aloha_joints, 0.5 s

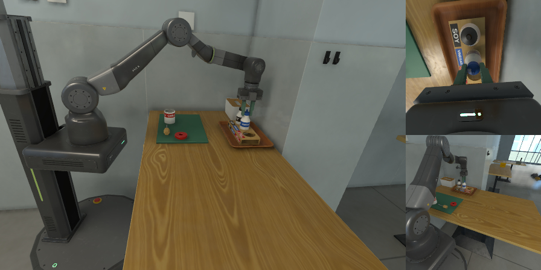R joints -23 64 37 0 79 -77, 738 224 120, 0 0 -100, 98 18 0, 29. Torso joints 396. Base. Camera 522 -778 469, 1 90 -44, 100 2 6
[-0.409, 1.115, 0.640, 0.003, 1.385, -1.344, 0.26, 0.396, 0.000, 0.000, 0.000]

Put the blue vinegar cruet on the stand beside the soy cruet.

[-0.408, 1.117, 0.641, 0.003, 1.383, -1.344, 0.39, 0.396, 0.000, 0.000, 0.000]
